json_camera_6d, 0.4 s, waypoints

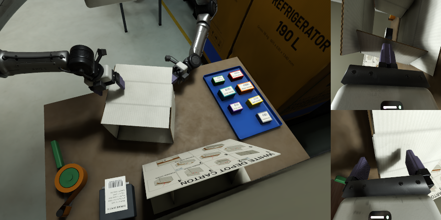R -218 -90 731, 27 38 88, 95 -22 -20, 90. L 18 -136 878, -69 63 -36, -2 48 87, 0. Base. Camera 808, 2 -49 -87
{"right": {"position": [-0.218, -0.090, 0.731], "rotation": [-0.124, -0.897, 0.424, 0.955, -0.225, -0.196], "gripper": 0.090}, "left": {"position": [0.018, -0.136, 0.878], "rotation": [-0.725, -0.608, 0.322, -0.018, 0.484, 0.875], "gripper": 0.000}, "base": [0.000, 0.000, 0.000]}

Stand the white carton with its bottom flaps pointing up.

{"right": {"position": [-0.251, -0.083, 0.728], "rotation": [-0.329, -0.889, 0.319, 0.845, -0.428, -0.321], "gripper": 0.090}, "left": {"position": [0.057, -0.141, 0.884], "rotation": [-0.520, -0.750, 0.409, -0.019, 0.488, 0.872], "gripper": 0.040}, "base": [0.000, 0.000, 0.000]}
